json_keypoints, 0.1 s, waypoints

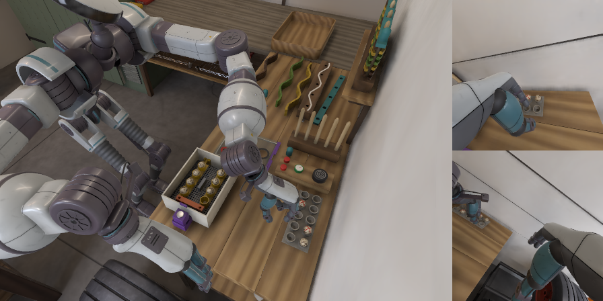R 750 -484 282, -1 -1 -100, 100 0 -1, 119, tips 21 -14 152, 30 130 154, 6 130 155. L 908 -209 120, 11 -21 -97, -87 -49 1, 18, tips 21 -31 153, 23 -85 155, 8 -54 93. Base. Camera 930 -586 880, -29 56 -78, 90 44 -2
{"right": {"points": [751.2, -483.5, 402.1, 680.6, -484.3, 282.8, 819.6, -484.1, 281.5], "thumb": [21.3, -13.6, 151.9], "index": [29.9, 129.6, 153.6], "middle": [5.8, 130.3, 154.5]}, "left": {"points": [894.8, -184.2, 236.8, 891.6, -218.9, 120.4, 924.7, -200.1, 120.1], "thumb": [21.0, -31.0, 153.4], "index": [22.9, -84.7, 154.7], "middle": [8.5, -54.1, 93.1]}, "base": [0.0, 0.0, 0.000]}

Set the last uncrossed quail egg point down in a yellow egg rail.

{"right": {"points": [750.5, -484.3, 403.6, 681.0, -484.3, 283.6, 820.0, -484.3, 283.5], "thumb": [21.2, -13.5, 151.9], "index": [30.0, 129.5, 153.6], "middle": [5.7, 130.2, 154.5]}, "left": {"points": [945.1, -177.0, 225.4, 946.5, -216.1, 110.4, 979.5, -197.4, 110.7], "thumb": [21.1, -31.1, 153.3], "index": [22.8, -85.0, 154.7], "middle": [8.3, -53.9, 92.6]}, "base": [-0.1, -0.5, -0.001]}
